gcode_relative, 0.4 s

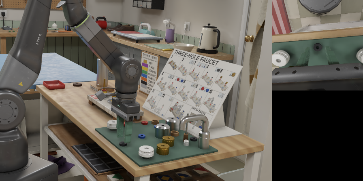R 341 -244 39, 0 0 -100, 46 89 0, 42. Base. Camera -631 -896 495, 82 52 -25, 55 -84 6

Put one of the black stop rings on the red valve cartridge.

G91 G1 X0.4 Y0.6 Z-15.4
